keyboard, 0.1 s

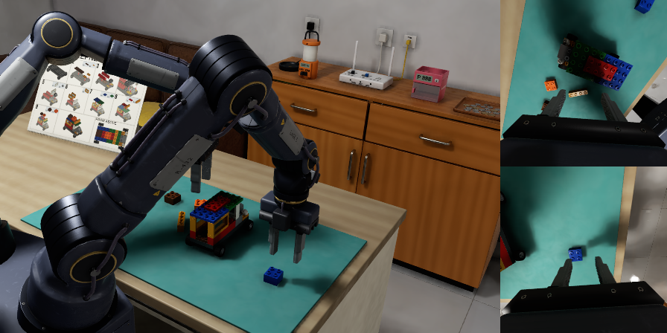R 102 636 923, 0 100 0, 87 0 -50, 44. L -89 577 1114, -2 100 -5, -23 -5 -97, 68. Base. Camera 719, 2 43 90, 100 -5 0

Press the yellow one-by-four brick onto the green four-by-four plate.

L> a13 f14 w5 i1 q4 z8
